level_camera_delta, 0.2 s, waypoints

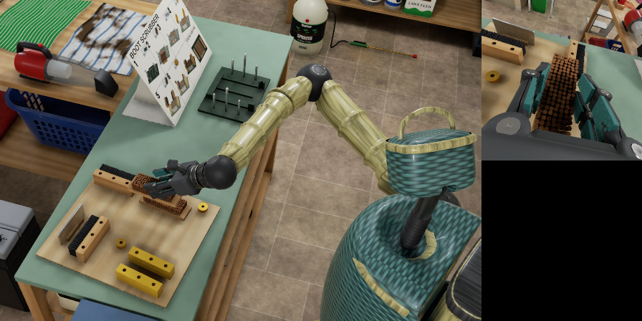R -163 1281 1043, -75 59 29, 37 0 93, 45. Camera 1417, 4 75 66, 100 -5 0

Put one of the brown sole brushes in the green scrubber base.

R522492549500500500490
